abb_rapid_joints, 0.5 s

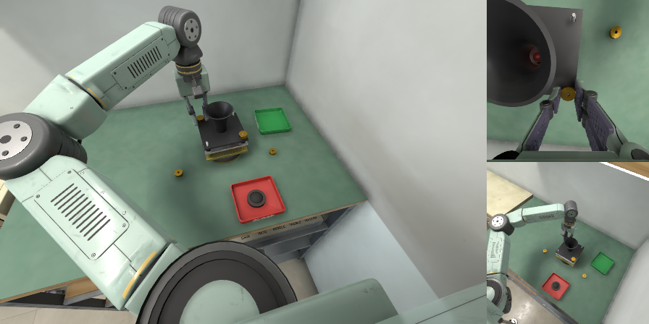R joints -46 102 79 94 77 100 125, 749 -18 118, 0 0 -100, -10 99 0, 24. Torso joints 598. Base. Head -15 52. Camera 229 -20 520, 60 -16 -79, -26 -96 0
MoveAbsJ [-46.2,101.9,79.4,93.6,77.3,99.7,124.5], vmax, fine, tool0;
g_MoveTo 23.7;
Set_torso [597.5];
Set_base [0.0,0.0,0.0];
Set_head [-15.2,51.9];

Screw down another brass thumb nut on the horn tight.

MoveAbsJ [-46.2,102.1,79.6,93.6,77.1,99.5,148.1], vmax, fine, tool0;
g_MoveTo 14.9;
Set_base [-0.1,0.0,0.0];
